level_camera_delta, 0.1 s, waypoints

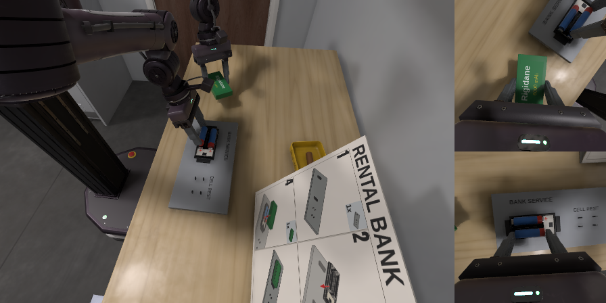R -83 494 408, 31 94 -12, -12 -9 -99, 64. L -36 471 599, 13 94 -31, -92 0 -39, 56. Base. Camera 545, -1 82 57, 100 1 0

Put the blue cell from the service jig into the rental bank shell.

R500503502503499499491 L500500500500500500490 B500500500
